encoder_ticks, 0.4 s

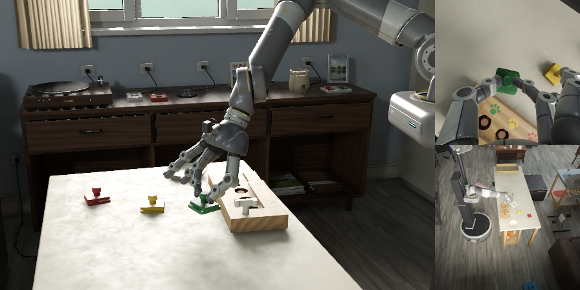R joints 48 62 60 116 92 -29 -53, 648 86 89, 40 30 -86, 67 -74 6, 20, tips 0 -23 176, 30 108 169, 0 20 178, -30 107 170. Torso joints 779. Base. Camera 676 1216 563, -5 -95 -30, -100 5 0
2592,2755,2726,3368,3094,1715,1442,20,0,-23,176,30,108,169,0,20,178,-30,107,170,779,0,0,2048

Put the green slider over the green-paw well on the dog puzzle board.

2726,2689,2735,3459,3038,1736,1541,5,0,-19,175,30,108,169,0,15,177,-30,108,169,780,0,0,2048
